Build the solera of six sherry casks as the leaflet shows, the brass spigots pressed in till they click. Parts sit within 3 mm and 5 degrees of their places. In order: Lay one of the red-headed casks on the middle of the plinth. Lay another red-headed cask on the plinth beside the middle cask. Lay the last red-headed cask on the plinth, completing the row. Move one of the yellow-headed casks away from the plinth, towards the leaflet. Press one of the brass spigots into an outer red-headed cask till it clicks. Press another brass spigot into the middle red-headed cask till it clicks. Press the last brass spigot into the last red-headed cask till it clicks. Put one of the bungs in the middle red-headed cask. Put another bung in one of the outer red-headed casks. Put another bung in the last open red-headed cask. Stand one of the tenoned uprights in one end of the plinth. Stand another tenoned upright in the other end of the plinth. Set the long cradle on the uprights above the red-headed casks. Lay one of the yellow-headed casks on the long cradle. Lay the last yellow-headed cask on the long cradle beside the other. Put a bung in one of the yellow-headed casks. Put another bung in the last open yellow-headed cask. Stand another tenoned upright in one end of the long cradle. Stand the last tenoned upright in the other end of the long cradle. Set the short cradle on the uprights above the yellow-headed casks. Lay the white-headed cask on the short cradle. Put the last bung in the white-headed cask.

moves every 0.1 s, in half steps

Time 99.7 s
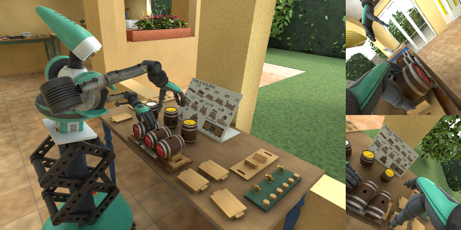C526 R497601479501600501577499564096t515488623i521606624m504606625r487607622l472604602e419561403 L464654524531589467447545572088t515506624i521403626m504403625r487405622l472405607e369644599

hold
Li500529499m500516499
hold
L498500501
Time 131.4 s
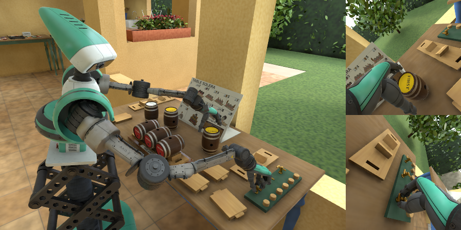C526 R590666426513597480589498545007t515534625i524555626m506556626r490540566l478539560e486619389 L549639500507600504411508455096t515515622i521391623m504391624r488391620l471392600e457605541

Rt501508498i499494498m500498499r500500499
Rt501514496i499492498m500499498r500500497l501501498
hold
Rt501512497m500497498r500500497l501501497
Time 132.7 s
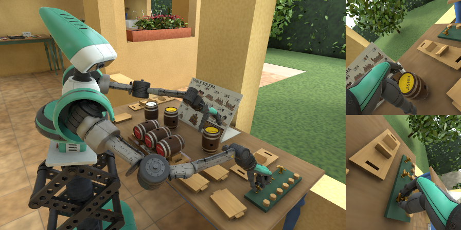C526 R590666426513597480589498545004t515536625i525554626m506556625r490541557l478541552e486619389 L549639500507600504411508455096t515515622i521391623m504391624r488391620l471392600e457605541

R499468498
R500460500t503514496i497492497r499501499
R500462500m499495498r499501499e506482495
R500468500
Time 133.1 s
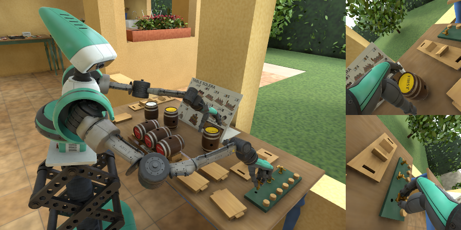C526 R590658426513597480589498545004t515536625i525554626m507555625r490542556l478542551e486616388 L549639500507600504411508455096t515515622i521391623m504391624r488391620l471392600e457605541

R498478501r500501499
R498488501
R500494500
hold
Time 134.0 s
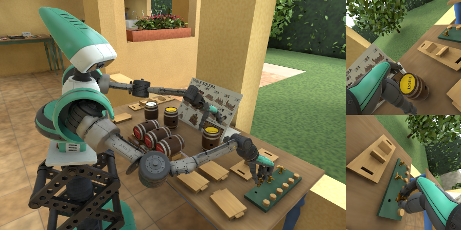C526 R590655426513597480589498545004t515536625i525555626m506555625r490543556l478542551e487615387 L549636500506600503411507455096t515515622i521391623m504391624r488391620l471392600e457603540

L503458497497500503500
L502474499
hold
L498498501
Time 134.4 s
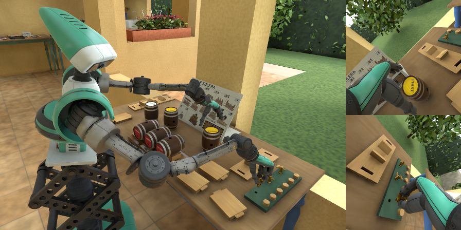C526 R590655426513597480589498545004t515536625i525555626m506555625r490543556l478542551e487615387 L550630500505600502411505455096t515515622i521391623m504391624r488391620l471392600e458599540

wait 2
Li501500500r500501500
Lt500499500i502501501m501501500r500522502l501508504
Lt500498501i502502501m502502501r500555488l503535507
Lt500498501i502503501m502502501r502563462l507564487
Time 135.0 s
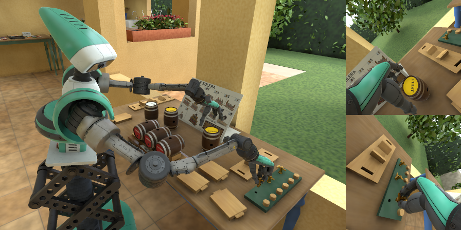C526 R590655426513597480589498545004t515536625i525555626m506555625r490543556l478542551e487615387 L550630500505600502411505455096t515514622i523393624m505392624r487430617l473415608e458599540

Lt500498501i501502501m502502501r503545448l506558462
Lr502516459l504532454
Ll501506472
Lr500500494l501500491
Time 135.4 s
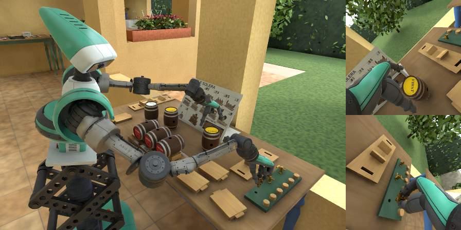C526 R590655426513597480589498545004t515536625i525555626m506555625r490543556l478542551e487615387 L550630500505600502411505455096t515512623i523394624m507394625r490459568l478461563e458599540

R500494500 Lr500500498l501500498
R500478503 Ll501500498
R502458506501498502500 Lr500500499
R504448507 Ll500500498
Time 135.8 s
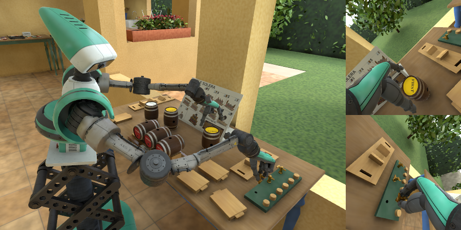C526 R590650427512597480589498546004t515536625i525555626m506555625r490543556l478542551e488614388 L550630500505600502411505455096t515512623i523394624m507394625r490460566l479461561e458599540

R505450506500500503500
R502468506
hold
hold
hold
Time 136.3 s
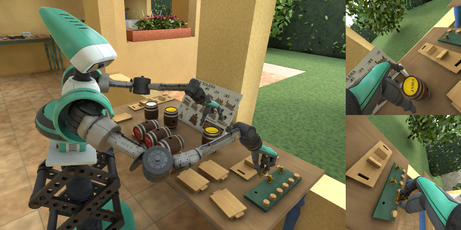C526 R591645428511597480589499546004t515536625i525555626m506555625r490543556l478542551e489611389 L550630500505600502411505455096t515512623i523394624m507394625r490460566l479461560e458599540

B499500499
B492502490
B478505473
B463509456
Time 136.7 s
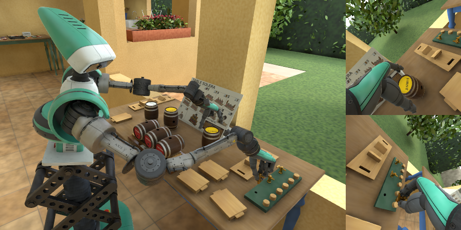C526 R584646417509597479591500541004t515536625i525555626m506555625r490543556l478542551e483611386 L547632492504600501409504459096t515512623i523394624m507394625r490460566l479461560e457599537

L486488493502500499500 B453512443
B448514437
L496498501 B449514438
B455512446
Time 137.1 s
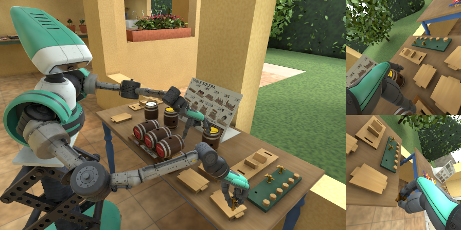C526 R549644383507597478597499525004t515536625i525555626m506555625r490543556l478542551e447611370 L525630463505600501403505476096t515512623i523394624m507394625r490460566l479461560e447599523

R505502503 B467509459
B482505478
hold
hold
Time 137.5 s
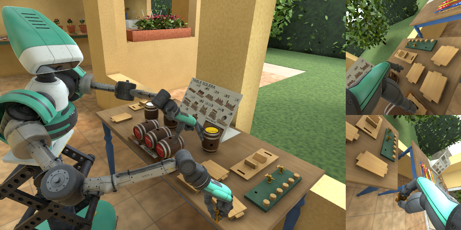C526 R538644374505597478598499519004t515536625i525555626m506555625r490543556l478542551e430611365 L519630455505600501402505481096t515512623i523394624m507394625r490460566l479461560e442599519

hold
hold
hold
hold
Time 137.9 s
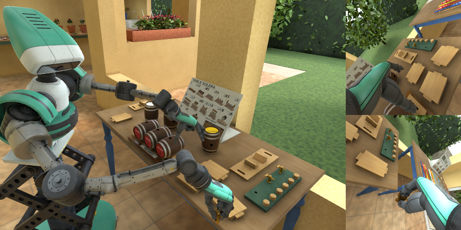C526 R538644374505597478598499519004t515536625i525555626m506555625r490543556l478542551e430611366 L518630455505600501402505481096t515512623i523394624m507394625r490460566l479461560e442599518

hold
R498490510503502500500 L504500505497504503500t500495501i500501500m500502500
R491474521510506499500 L502494512497510505500t500489501i500507501m500507500
R480456538517510499500 L499486530494518508500t500484501i500512501m500512500
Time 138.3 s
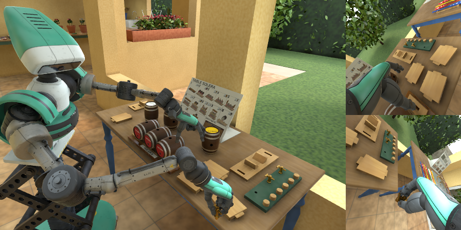C526 R537642377505598482599498516004t515536625i525555626m506555625r490543556l478542551e430611365 L519630456502600499401502486092t516505624i523399625m507398625r490460566l479461560e442599520

R470448554524512498500 L498478547491524508500t499486500i500514500m500512500
R460450568527516495500 L496480564488530508500t499488500i500512500m500512500
R456456574532518494500 L496482572488534508500t500487500i500512500m500512500
R453466577532520494500t504514496i498491497 L495490575488536508500t500485500i500513500m500512500
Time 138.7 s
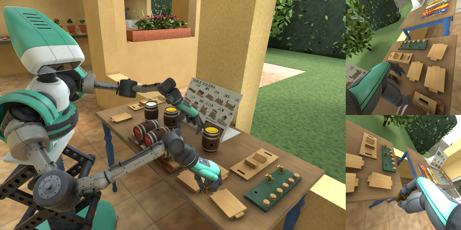C526 R529632392508600502600492504004t515536625i525555626m506555625r490543556l478542551e426612362 L518626469496600491400497508059t515488624i523415625m507414625r490460566l479461560e441602534

R453472574533520496500 L494498573488536508500t500486500i500513500m500512500
R454480573533518496500 L496506572488536508500t500490500i500512500m500512500
R455484570535518494500 L497512574489536509500t500492500i500512500m500512500
R455488570533520493500 L495522575489536509500t500492500i500511500m500512500
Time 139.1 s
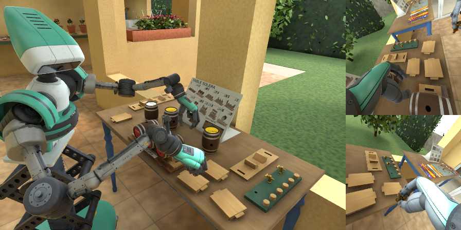C526 R520628408515596524599488488003t515536625i525554626m506555625r490543556l478542551e421616359 L517628484487598485406493534031t515475624i523431625m507428625r490460566l479461560e436605547

R456490569532520494500e477518491 L496532572488536508500t500493500i500505500m500511500e478514539
R458494567532518494500 L495546565490532506500t500497500i500505500m500505500
R456496566533518496500 L496556554491526505500t500500499i500501500m500501500
R457500563533518496500 L496566532494518505500t501492498i500505499m500503499r500500499l500500499
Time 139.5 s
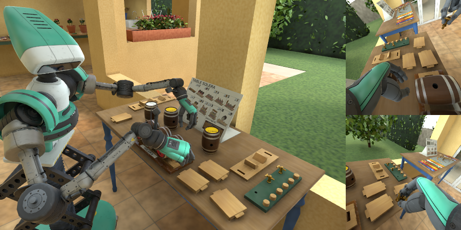C526 R511626422524587542595488472003t515536625i525554626m506555625r490543556l478542551e416621358 L516638497480596482416493553020t515471624i523436625m507435625r490460566l479461560e432609553

R458502559533518493500 L496566517t500499500i500502500m500502500r500501500l501500500
R457504558533518493500 L497566505498504501500t501495499i500503499m500503499r500500499l500500499
R457506558532518494500 L496564501t501488496i499507498m499507497r500500498l500499498
R457510555532520494500 L496562498t500499500i500501500m500501500r500499500l500499500
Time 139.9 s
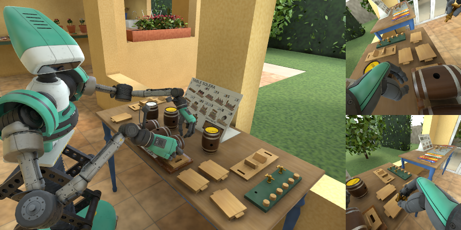C526 R503627435534574558590492457003t515536625i525554626m506555625r490543556l478542551e411628360 L516651498478596481417492556005t516461622i523442624m506441623r490460564l478461558e430615553

R459514553532520494500 L497558497t500495499i500502500m500503500r500500499l500500499
R456516550532518494500 L497548497t499509503i501495502m500496502r500500502l500500501
R456518548532518494500 L497534497m500497501
R455522546533518493500 L499520498
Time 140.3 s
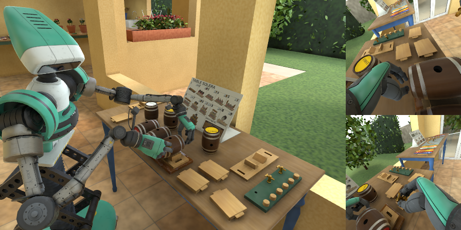C526 R495630445546557568583499444003t515536625i525554626m506555625r490543556l478542551e404639366 L515661497478596481417492556014t515467624i524438626m506438625r490460566l478460559e429619552

R455528546533518493500e449550536 Li500499500
R455534543532518494500
R454538539532520494500 L500500500l501501501
R454544536533520493500
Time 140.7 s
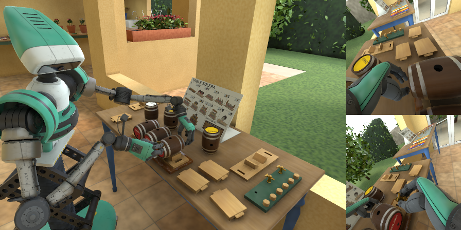C526 R486636454558538572575510434003t515536625i525554626m506555625r490543556l478542551e392650374 L515661497479596481417492556016t515469624i524438625m506438625r490460566l479461560e429619552

R453552534533518493500
R452564533530518493500e405528546
R454574529530518493500e405518546
R461580525526516494500e414512547
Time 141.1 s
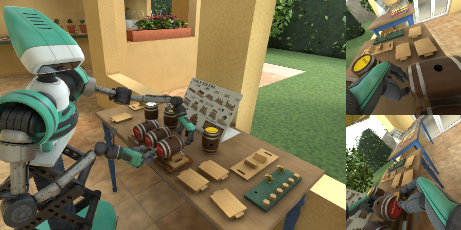C526 R477649460568519570567522429003t515536625i525554626m506555625r490543556l478542551e373656384 L515661497479596481417492556016t515469624i524438625m506438625r490460566l479461560e429619552

R473578523522514495500e422508556
R488560523514508498500e442508562
R504538523507504499500
R513518518
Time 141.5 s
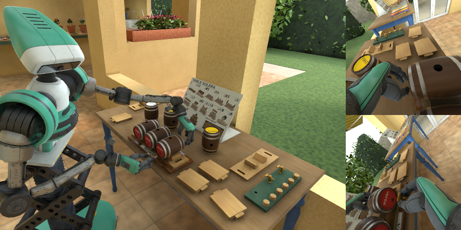C526 R476660465572511568564527428003t515536625i525554626m506555625r490543556l478542551e361658396 L515661497479596481417492556016t515469624i524438625m506438625r490460566l479461560e429620552

R516504513
R511500507
R505500503500500500500
hold
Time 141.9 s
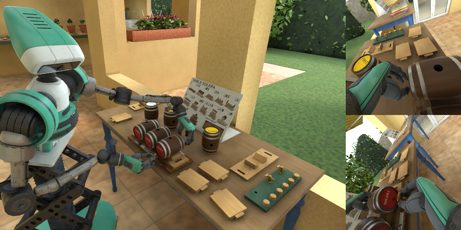C526 R478661466572511568564527428003t515536625i525554626m506555625r490543556l478542551e363659398 L515661497479596481417492556016t515469624i524438625m506438625r490460566l479461560e429620552

R500498500
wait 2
R500498500 L496498498
R503498500 L493498495503500500500
R505496503502502499500 L492498494503498500500
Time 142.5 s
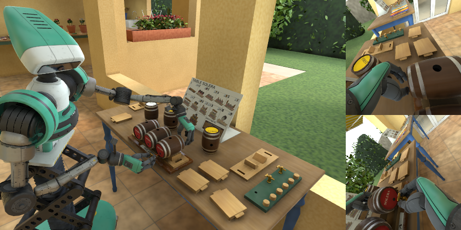C526 R478661466572511568564527428003t515536625i525554626m506555625r490543556l478542551e363659398 L515661497478596482417492556016t515469624i524438625m506438625r490460566l479461560e428620552

R507498502 L495498494
R505498503 L496498495
R505498503499502498500 L499498498
R504498502
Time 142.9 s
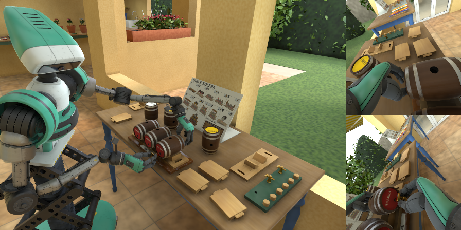C526 R479660467573510567563527427003t515536625i525554626m506555625r490543556l478542551e364659400 L514661496479596482417492555016t515469624i524438625m506438625r490460566l479461560e428620552

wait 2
R500498500
hold
Rt504514495i497490496m500496498
hold
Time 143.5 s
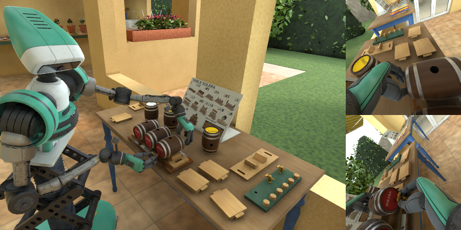C526 R480660467574510567563527427003t515536625i525554626m506555625r490543556l478542551e364659400 L514661496479596482417492555016t515469624i524438625m506438625r490460566l479461560e428620552

hold
hold
R501500502
R503500503502500499500
R503500503
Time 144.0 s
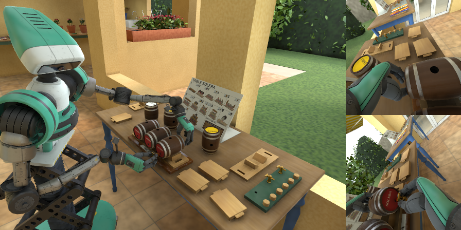C526 R480660467574510567563527427003t515536625i525554626m506555625r490543556l478542551e364659401 L514661496479596482417492555016t515469624i524438625m506438625r490460566l479461560e428620552

R505500503
R507498505
R507498505
R505500506
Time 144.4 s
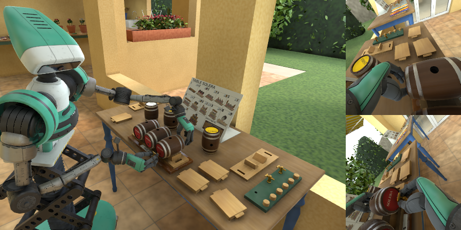C526 R481660468574510567563527427003t515536625i525554626m506555625r490543556l478542551e365660402 L514661496479596482417492555016t515469624i524438625m506438625r490460566l479461560e428620552

R505500506
R504500505
R503498503
R501498502
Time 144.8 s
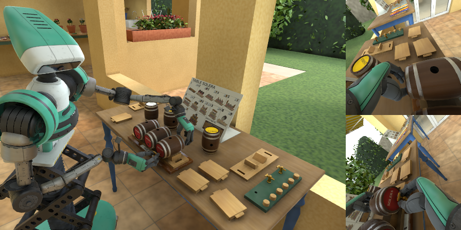C526 R482660469574510567563527427003t515536625i525554626m506555625r490543556l478542551e366660403 L514661496479596482417492555016t515469624i524438625m506438625r490460566l479461560e428620552

hold
hold
hold
R505498503
R509498508
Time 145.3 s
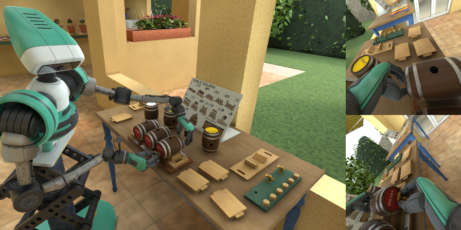C526 R483660470574510567563527427003t515536625i525554626m506555625r490543556l478542551e367660403 L514661496479596482417492555016t515469624i524438625m506438625r490460566l479461560e428620552

R512498511 L496500498
R512500511 L495500497
R512500511 L492500494
R514498514 L488500489
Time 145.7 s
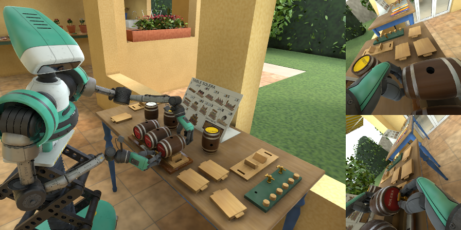C526 R485660471574510567563527427002t515536625i525553626m506555624r490543556l478542551e368660405 L514661496479596482416492554015t513467624i523437626m506438625r490460566l479461560e428620553

R516498515 L488502486t503502501
R514498514i497492498m500498500 L487502485t504503501
R513498512t501514496i497493498m500496499 Lt505504501
R511498509 Li502503499
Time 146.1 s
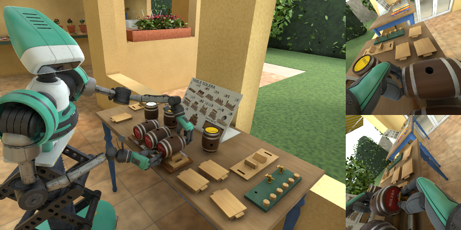C526 R486660472574510567562527427003t515535625i524552626m506554624r490543556l478542551e369661406 L513660496480596483416492554014t512466624i522436626m506438625r490460566l479461560e427620553

R505498506e510502499 L492502488t507505501
R498498501e503500495 L495502491t507506501i502504499
R492498496e496498493 L498502494t507506501
R489498493 L500500497t507506501i502504499
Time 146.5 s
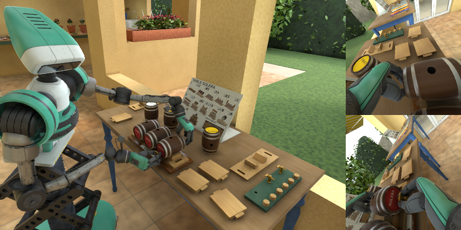C526 R484660471574510567563527427003t514536625i524553626m506555625r490543556l478542551e369660404 L514661496479596482417492555016t515469624i524439625m506438625r490460566l479461560e428620553

R490498495 L500500500i501502500
Lt504503501i500499500
Rt501510497i498494498m500497499 Li499498501
Lt501501501
R499500498 Lt500501501
Lt499500501
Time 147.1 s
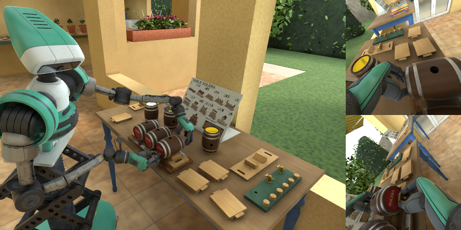C526 R484660470574510567563527427003t514536625i524554626m506555625r490543556l478542551e368660403 L514661496479596482417492555019t518471625i524438626m506438625r490460566l479461560e428620552

Lt499500500
Lt498499500
hold
Lt498498499
Rm500496498
hold
Rt501507498i499495498m500497498
Rt500502499i500498499m500499499 L501496502
Rt500499500i500501500m500501500 L503490503
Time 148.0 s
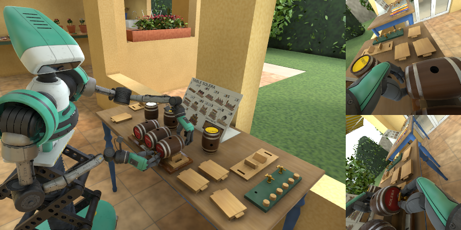C526 R484660470574510567563527427004t515535625i525554626m506555624r490543556l478542551e368660403 L514661496479596482417492555016t515469624i524438626m506438625r490460566l479461560e428620552

Rt500499500i499502500 L505482503
Rt500498500i500502500m500502500 L507474505
Rt500498500i499503500m500503500 L507464505
Rt500495500i500507500m500506501r500499501l500499501 L505452506e511474507
